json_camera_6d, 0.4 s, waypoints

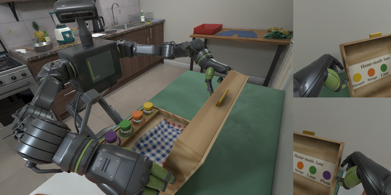R 28 155 301, 65 49 58, 68 -2 -73, 20, tips 15 22 124, 15 71 126, 7 44 74, -10 40 66, -21 39 59. L 256 -15 522, -3 100 -6, -70 3 72, 20, tips 15 -23 124, 15 -71 126, 6 -44 74, -10 -40 66, -21 -39 59. Base. Camera 505, -8 -82 -56
{"right": {"position": [0.028, 0.155, 0.301], "rotation": [0.351, -0.870, 0.346, 0.679, -0.018, -0.734], "gripper": 0.020, "thumb": [0.015, 0.022, 0.124], "index": [0.015, 0.071, 0.126], "middle": [0.007, 0.044, 0.074], "ring": [-0.010, 0.040, 0.066], "little": [-0.021, 0.039, 0.059]}, "left": {"position": [0.256, -0.015, 0.522], "rotation": [-0.718, -0.065, -0.693, -0.695, 0.025, 0.718], "gripper": 0.020, "thumb": [0.015, -0.023, 0.124], "index": [0.015, -0.071, 0.126], "middle": [0.006, -0.044, 0.074], "ring": [-0.010, -0.040, 0.066], "little": [-0.021, -0.039, 0.059]}, "base": [0.000, 0.000, 0.000]}

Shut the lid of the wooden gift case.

{"right": {"position": [0.036, 0.150, 0.308], "rotation": [0.354, -0.870, 0.344, 0.676, -0.016, -0.737], "gripper": 0.020, "thumb": [0.015, 0.022, 0.124], "index": [0.015, 0.071, 0.125], "middle": [0.007, 0.044, 0.074], "ring": [-0.010, 0.040, 0.066], "little": [-0.022, 0.040, 0.058]}, "left": {"position": [0.251, -0.010, 0.515], "rotation": [-0.718, -0.064, -0.693, -0.695, 0.025, 0.718], "gripper": 0.020, "thumb": [0.015, -0.023, 0.124], "index": [0.015, -0.071, 0.125], "middle": [0.006, -0.044, 0.074], "ring": [-0.010, -0.040, 0.066], "little": [-0.021, -0.039, 0.060]}, "base": [0.000, 0.000, 0.000]}
